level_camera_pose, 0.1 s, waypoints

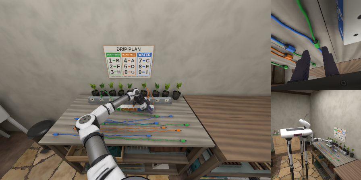R 132 576 526, 63 77 -10, 15 0 99, 25. Base. Head 0 34. Camera 1436, 0 57 83, 100 0 0
R533644381563577490515500599025 B500500500 E500500

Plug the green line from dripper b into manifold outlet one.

R539646381563577489516501599025 E501500
